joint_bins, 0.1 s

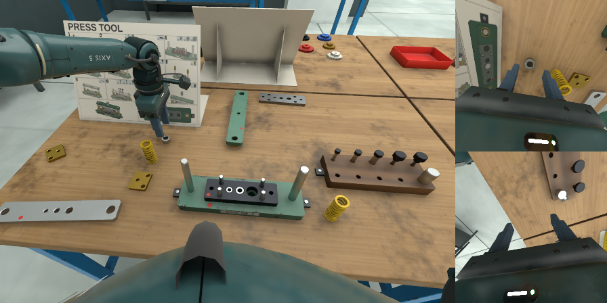R joints 106 106 -88 116 -86 108 -60, 270 -500 1042, 0 -1 -100, 95 -32 0, 76. L joints 100 15 -123 58 -64 71 -64, 592 141 916, -1 0 -100, -98 18 1, 48. Torso joints 400. Base. Head -5 48. Camera 108 -7 1326, 67 -6 -74, -9 -100 0

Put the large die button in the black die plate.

128 128 128 128 128 128 128 177 125 128 128 127 127 126 128 112 128 128 128 128 128 128
